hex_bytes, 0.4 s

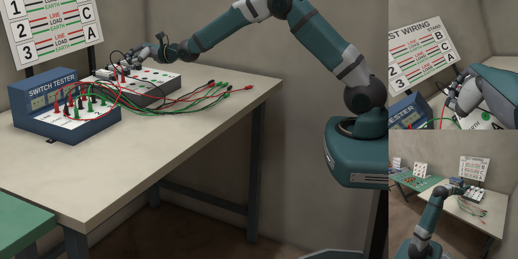R -238 509 1632, -91 37 -16, -20 -8 98, 0, tips 18 35 106, 19 56 108, 6 45 62. Base. Camera 667, 0 43 90, 100 1 0

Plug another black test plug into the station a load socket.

58F9A58D575AA4F920FFF80080080080C7F37F8800800800800800800
